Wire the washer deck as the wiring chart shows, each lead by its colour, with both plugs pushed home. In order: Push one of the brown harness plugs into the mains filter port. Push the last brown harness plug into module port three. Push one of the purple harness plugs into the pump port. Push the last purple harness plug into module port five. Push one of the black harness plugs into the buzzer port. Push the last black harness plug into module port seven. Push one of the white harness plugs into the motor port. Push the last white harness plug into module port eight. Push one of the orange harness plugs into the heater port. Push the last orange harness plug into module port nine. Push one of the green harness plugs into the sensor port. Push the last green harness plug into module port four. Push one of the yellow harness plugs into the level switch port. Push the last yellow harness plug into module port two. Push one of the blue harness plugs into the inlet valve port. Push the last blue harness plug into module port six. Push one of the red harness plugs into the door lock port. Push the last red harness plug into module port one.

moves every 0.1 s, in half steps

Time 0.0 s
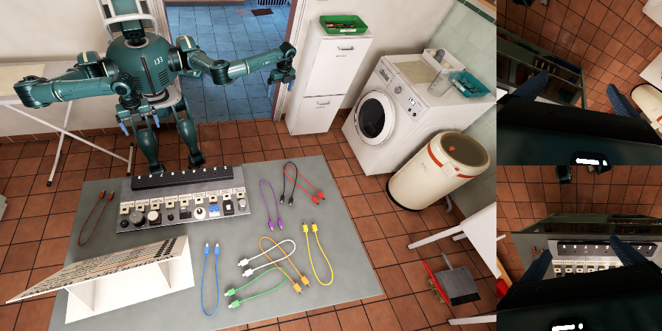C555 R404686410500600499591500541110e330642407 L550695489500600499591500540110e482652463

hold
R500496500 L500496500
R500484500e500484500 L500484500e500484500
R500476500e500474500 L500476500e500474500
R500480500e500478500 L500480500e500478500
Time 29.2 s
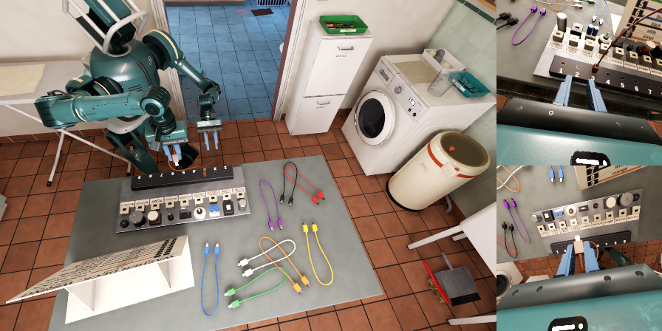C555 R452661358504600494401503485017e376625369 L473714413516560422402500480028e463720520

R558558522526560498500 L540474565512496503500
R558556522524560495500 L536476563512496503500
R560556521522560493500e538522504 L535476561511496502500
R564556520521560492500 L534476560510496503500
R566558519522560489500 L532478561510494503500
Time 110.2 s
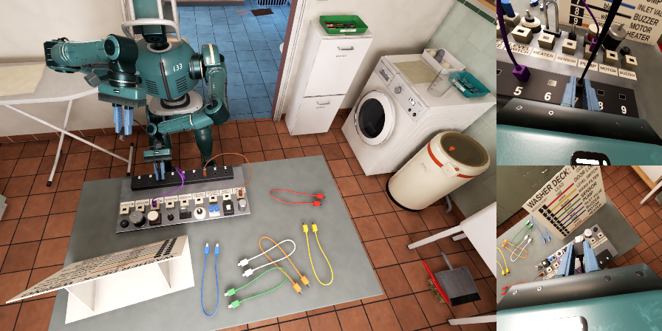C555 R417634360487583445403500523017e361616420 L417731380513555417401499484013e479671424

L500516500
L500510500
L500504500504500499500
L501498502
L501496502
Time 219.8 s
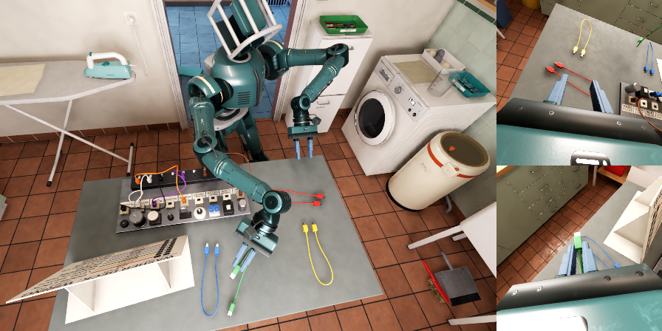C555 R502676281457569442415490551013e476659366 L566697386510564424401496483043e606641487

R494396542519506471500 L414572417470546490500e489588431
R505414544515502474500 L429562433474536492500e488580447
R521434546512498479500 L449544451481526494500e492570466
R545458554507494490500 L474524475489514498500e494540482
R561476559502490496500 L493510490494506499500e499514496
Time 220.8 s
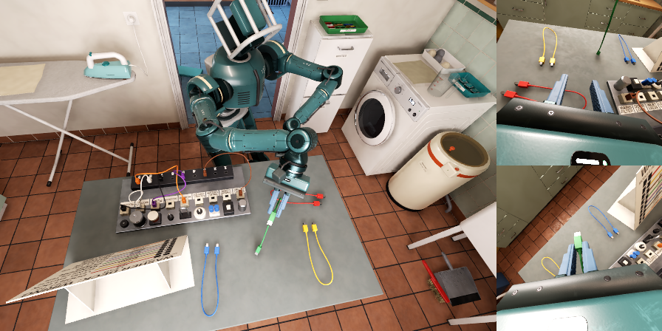C555 R527654311477582447409500541013e481645370 L552709372492550414400500509043e603659474

R570488562501490502500e528466522
R572488564502490499500e529460526
R572488564502490499500e532458531
R569488561500490500500e538460534
R563488556500490500500e536468533 L499502498
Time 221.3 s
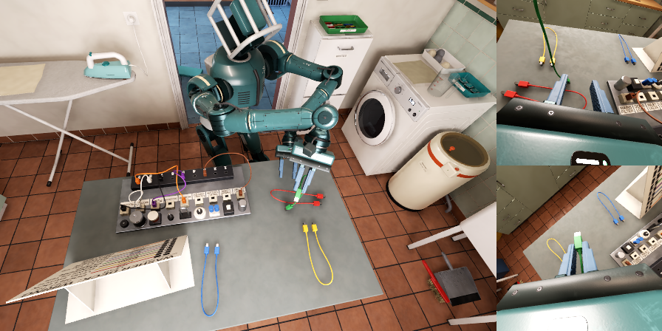C555 R545651326481582446405499533013e489635377 L552709372492550414400500509043e603659474

R544490540e526478525 L499508496
R525490521502496499500e516484518 L500516493
R510492507 L498520491
R503492500 L499522488
R500492500 L499524488
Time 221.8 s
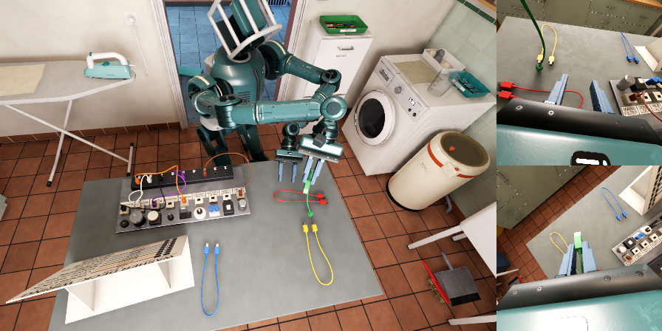C555 R552648332483582446404500529013e494631382 L551713370492550414400500509043e602662472

R500490500 L500524490
R500492500 L500522490
R500492500 L499522488
R500492500 L499524488
R500492500 L498522491
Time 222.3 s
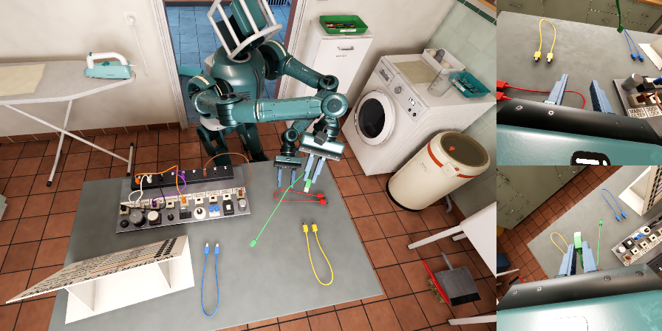C555 R552646332483582446404500529013e495630383 L551720367492550414400500509043e601668470

R500490500 L498520491
R500488500 L498518491
R500488500 L501516492
R500488500 L500514493e494502492
R500486500e504494509 L500514493e492502493
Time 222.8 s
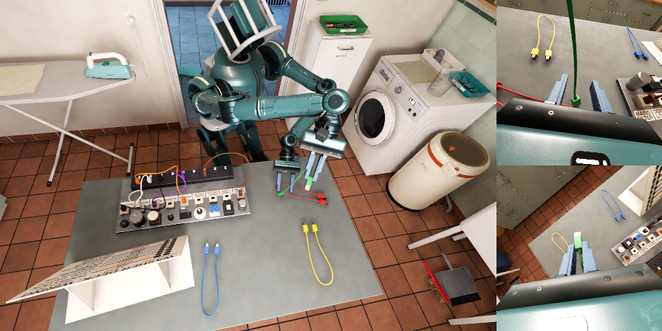C555 R552643332483582446404500529013e497629385 L551724365492550414400500509043e599672468

R500486500e502490503 L500512493e494508495
R500486500e501494502 L499510496
R499496498e502500503 L499510498
hold
R500498500
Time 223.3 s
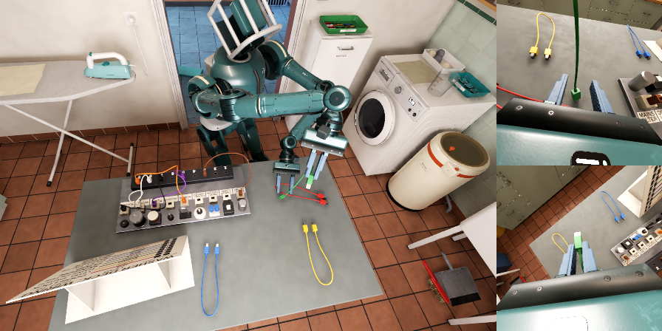C555 R551641332483582446404500529013e497628385 L551726364492550414400500509043e599673468

hold
hold
hold
hold
hold
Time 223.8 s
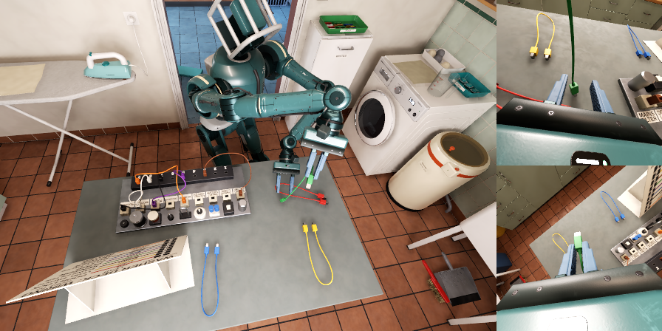C555 R552641332483582446404500529013e497628386 L551726364492550414400500509043e599673468

hold
hold
hold
hold
hold
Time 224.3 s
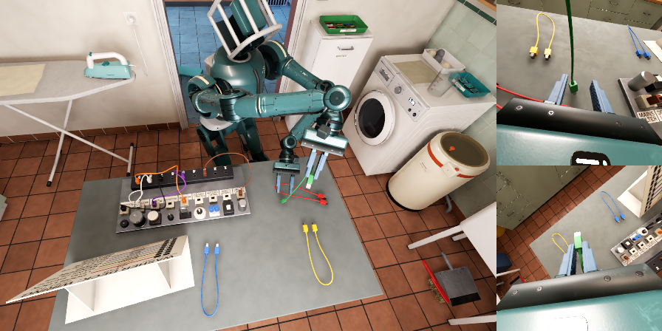C555 R552641332483582446404500529013e497628386 L551726364492550414400500509043e599673468

R492500503 L510500510503510498500
R484500505500502500500 L519500523505520496500
R475498513502502499500 L533500538506528501500e537472540
R473500525504500499500e457482492 L539502550506534505500e543468552
R476500538502498499500e453472500 L538504549500538507500e534464547
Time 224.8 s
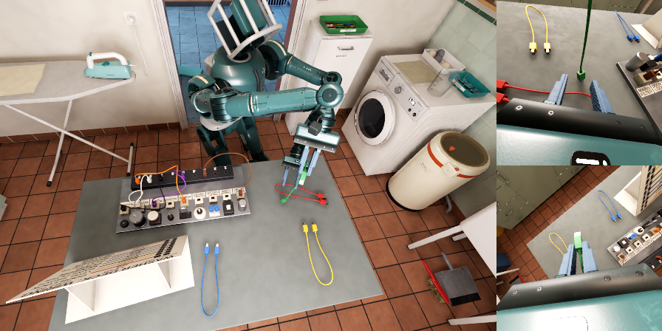C555 R546641336483583446404500530013e490626383 L558727373473553420405499531043e606667476

R481498549e458470506 L528506542496540508500
R485500541498500501500e470476507 L515506527494538502500
R491502524e483482507 L505504514495530496500e485460486
R494502509 L499504506499518496500e484474482
hold
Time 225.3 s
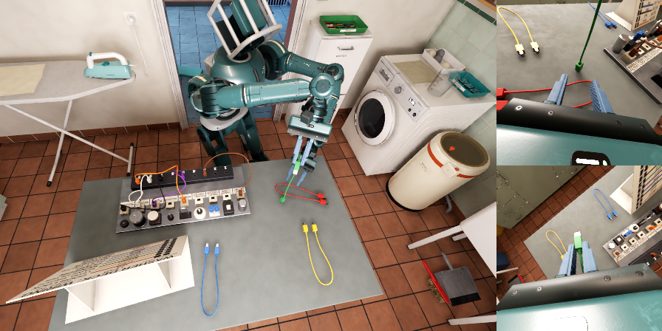C555 R544641343483582445404500529013e483620385 L561728378453550428416500555043e606658477

hold
R501500502
hold
L499502496498502501500
L495506484497512502500
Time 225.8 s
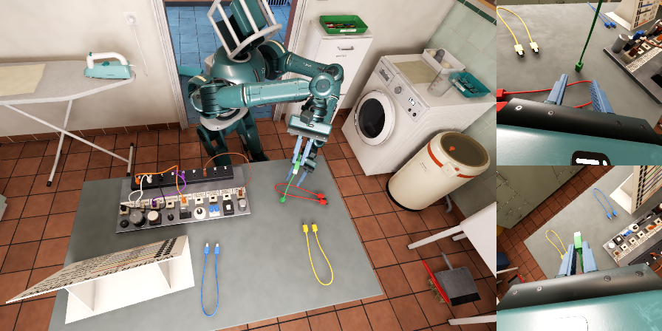C555 R544641343483582445404500529013e483620385 L561728377451549428417500556043e606658477

L490512470497524502500
L484516457495536504500
L482520451495542506500
L476522458496532505500
L474520467497520502500
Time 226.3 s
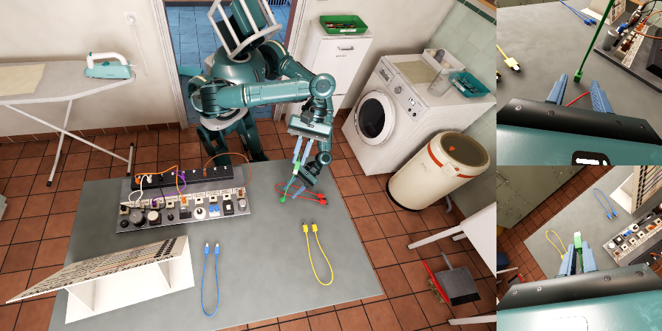C555 R544641343483582445404500529013e483620385 L556733366430544444437499578043e592667461

L474518475498508501500
L475520476
L479516481
L485512489
L492504493
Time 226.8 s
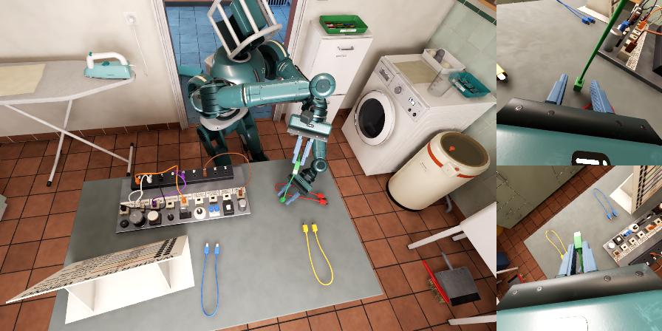C555 R544641343483582445404500529013e483620385 L550737361429544446439499579043e584675456

R500500500 L498502497500500500500
hold
hold
L501500502500500500460
L501500502500500500460
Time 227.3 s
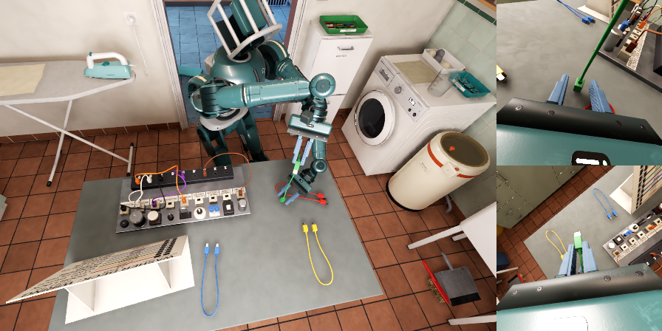C555 R544641343483582445404500529013e483620385 L550737361429544446439499579035e584675456

L500500500500500500460
hold
hold
L500500500
hold
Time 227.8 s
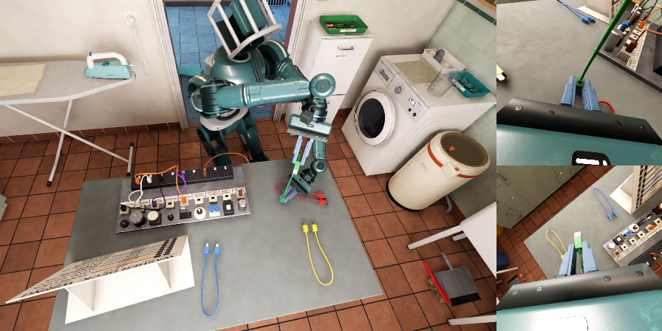C555 R544641343483582445404500529013e483620385 L550737361429544446439499579013e583675456

hold
R500498500 L500498500
R503486500498492501500e497490510 L500486500
R507470500496482501500e490480517 L502468499
R510448500493468500500e483476517 L500444500
R512432499491458502500 L500424500
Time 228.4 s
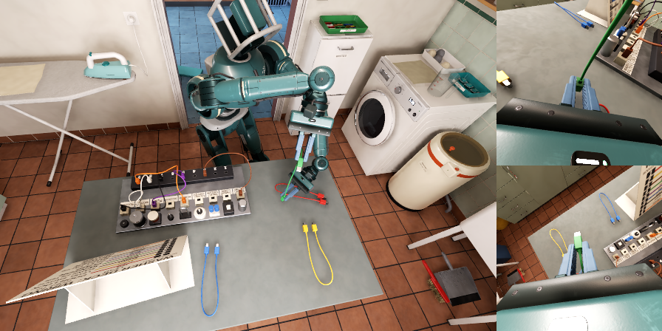C555 R545635343490580441401500516013e481617387 L550731361429544446439499579013e585670457

R513422498490452500500 L500416500
R516420498489450498500 L500414500
R517422500490450497500 L500414500
R516426501490454497500 L499418498
R513442501493464498500 L499438498
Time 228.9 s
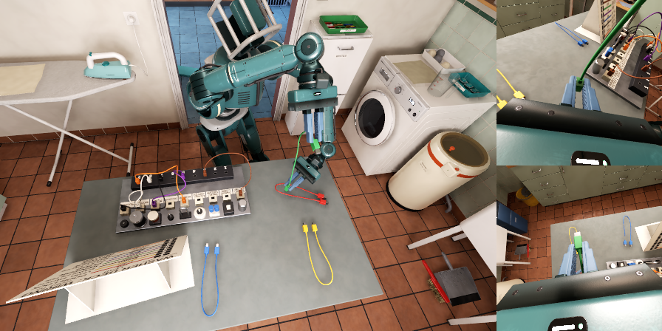C555 R549614343519575436404500472013e476613390 L550708361429544446439499579013e586652459

R510460500494476499500 L498460501
R506482501497488500500 L500480500
hold
R500500500 L500500500
hold
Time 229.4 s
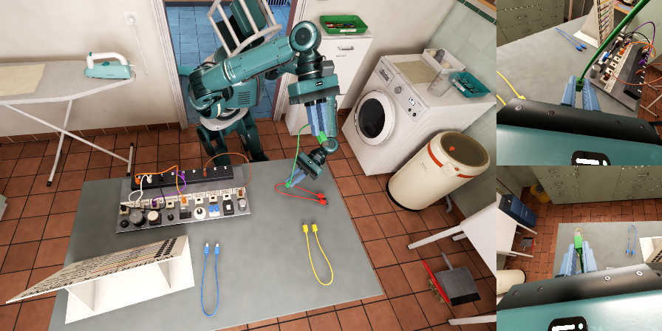C555 R550609343526573437408500461013e476612390 L550702361429544446439499579013e585649460

hold
B496497497
B489491493
B481485488
B473479483
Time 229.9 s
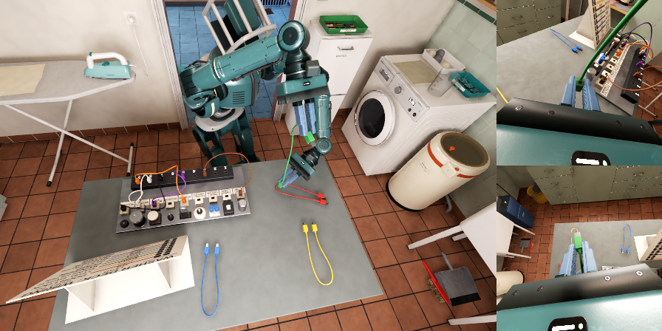C555 R539609343524573437407500464013e469612391 L540702361427544448441499581013e579649459

B467474478
B462470476
B459468474
B457467472
B456466471
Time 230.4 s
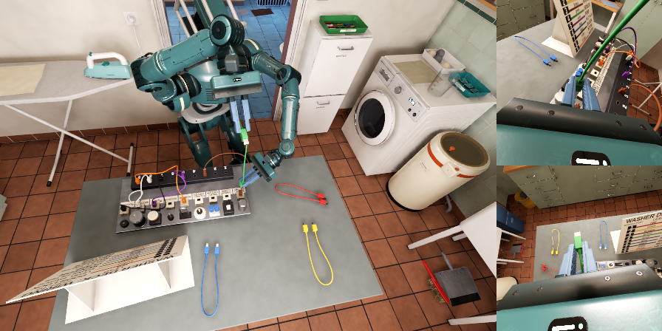C555 R497609343518573434404500473013e434612398 L500702361422544455449499586013e550649455

B457467472
B460469474
B465472477
B470476480
B476481484
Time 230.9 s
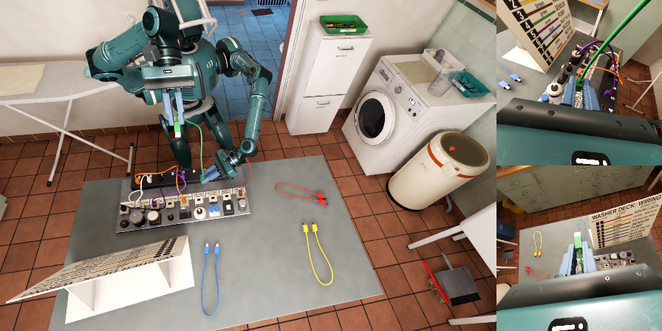C555 R459609347513573433402500482013e400612408 L463702364419544462457499590013e521649454

B483487489
B491493495
hold
hold
hold
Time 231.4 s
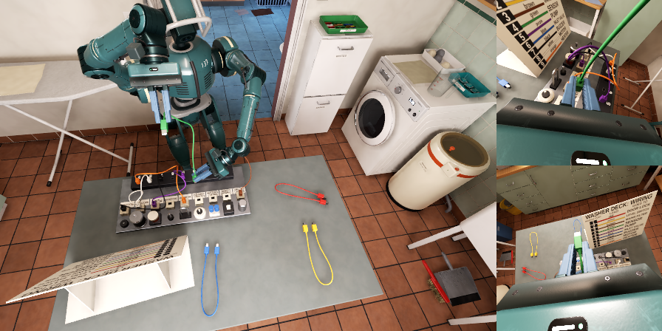C555 R454609348511573433401500483013e392612410 L458702365418544463458499591013e514649454

hold
hold
R497502500501492502500 L498498507503490498500
R493508498502482506500 L495496514506478495500
R485512496504470509500 L488490521510464493500
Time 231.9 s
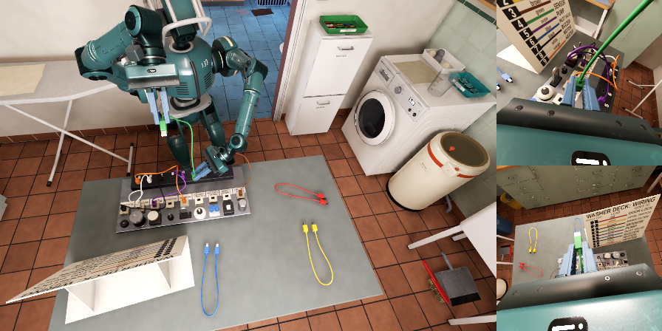C555 R453610348515574435403497474013e391613410 L457702367424547456448497586013e516644456

R478516497507460512500 L484490529513450491500
R466520495509454513500 L482490530512442489500
R459522495511450512500 L480494530508440491500
R454528494513450511500 L480498527504440492500e517496510
R450534497514452512500 L483502525501438492500e511516495
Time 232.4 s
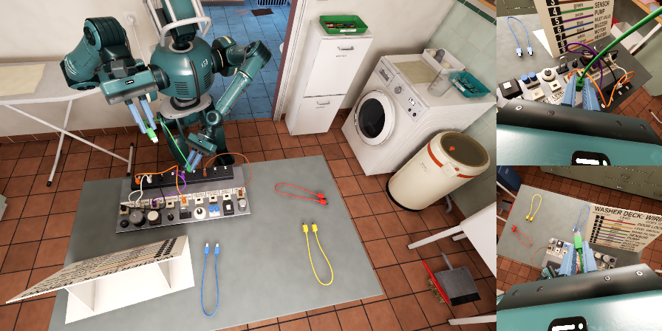C555 R444615346530582451422492438013e380619405 L452700375456557430415497552013e518631464

R448538501515452511500 L491504524498438494500e487520482
R446546505516452508500 L494508529498438497500e463512477
R449554508514452505500 L501512532496438498500e448506476
R454560511512456503500 L505522534494440499500e438508473
R465568510511466502500 L507538530494454499500e446518473
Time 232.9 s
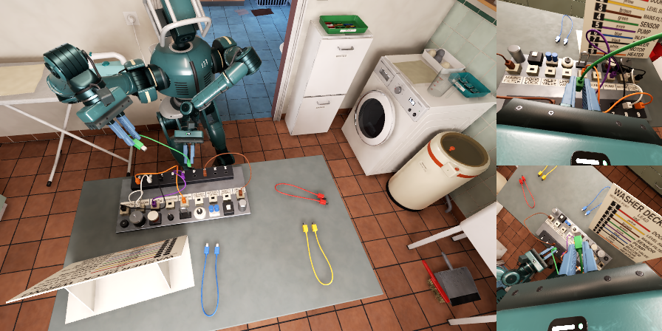C555 R430630348541589480459498409013e368629400 L451704384505555416400500494013e508634458

R479576508508476501500 L505556521497470500500e457532472
R491580504504488502500 L504572509500484500500e479552471
R497578500 L504576502e500570473
R500562500 L503562500e506560481
R500542500 L502542499
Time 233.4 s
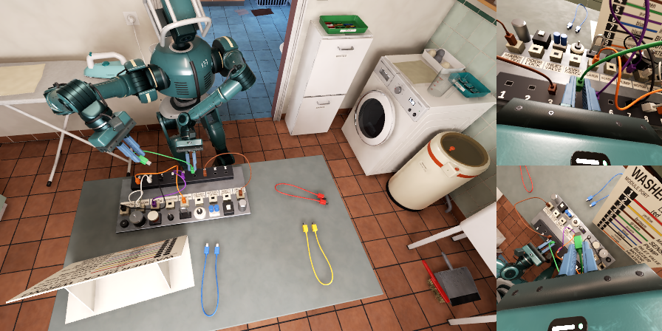C555 R428650349542590485466500406013e358641399 L452721386514554417401500483013e504648451

R500518503 L500520500
hold
hold
hold
R500500500 L500500500
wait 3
L502514503
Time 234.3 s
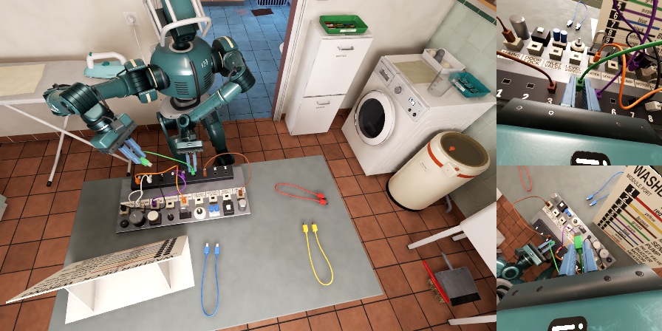C555 R428651349542590485466500406013e357642399 L452723386514554417401500484013e504650451

L505526504e509526496
L502526503e511536495
L501520502e509532496
L500516500
L503516498
